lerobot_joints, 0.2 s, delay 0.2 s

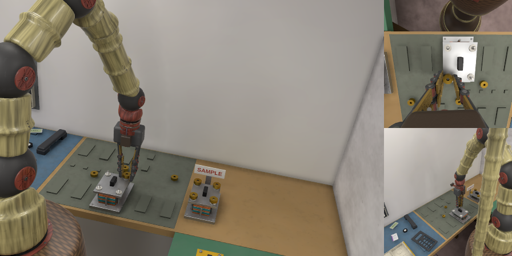R joints -2 6 37 106 0 31 158, 488 19 81, 0 0 -100, -41 91 0, 26. Torso joints 206. Base. Camera -430 -691 883, 78 41 -47, 52 -85 12
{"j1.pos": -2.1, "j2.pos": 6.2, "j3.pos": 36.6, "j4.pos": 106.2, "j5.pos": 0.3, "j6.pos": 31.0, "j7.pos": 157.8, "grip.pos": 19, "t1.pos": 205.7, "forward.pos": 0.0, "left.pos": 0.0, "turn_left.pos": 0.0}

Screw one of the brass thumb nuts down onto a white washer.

{"j1.pos": -2.1, "j2.pos": 6.2, "j3.pos": 36.6, "j4.pos": 106.2, "j5.pos": -0.1, "j6.pos": 31.1, "j7.pos": 144.2, "grip.pos": 31, "t1.pos": 205.7, "forward.pos": 0.0, "left.pos": 0.0, "turn_left.pos": 0.0}
